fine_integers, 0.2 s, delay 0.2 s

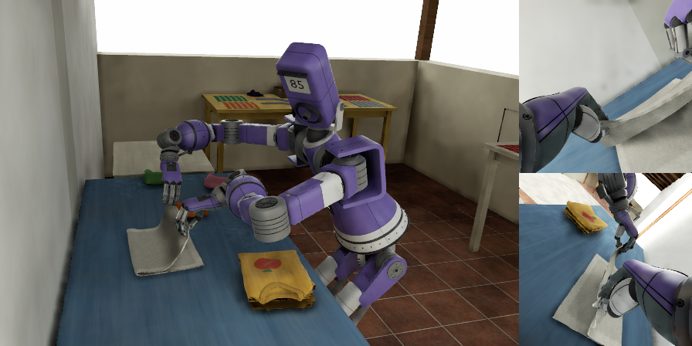R 544 -193 925, 12 0 -99, -6 100 -1, 0, tips 17 41 123, 23 56 125, 4 56 126, -13 50 122. L 528 31 919, 37 2 -93, -93 -6 -37, 0, tips 11 -46 122, 19 -54 125, 3 -55 125, -13 -49 122. Base. Camera 689 1336 1560, -27 -91 -32, -96 27 5
54441,-19316,92481,-847,30204,-57,2,1695,4122,12307,2258,5618,12522,444,5629,12556,-1280,5027,12187,52845,3124,91862,-20733,19492,-3739,0,1110,-4627,12179,1854,-5393,12543,308,-5487,12470,-1270,-4856,12171,0,0,0

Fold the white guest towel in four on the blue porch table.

52425,-19465,88446,-962,30613,12,0,1856,6770,11002,1940,3906,11785,468,4636,12070,-1276,5044,12178,50979,2980,88169,-20339,19153,-4158,0,1886,-6916,10998,1987,-3590,11741,459,-4673,12129,-1270,-4848,12170,-7,-10,0
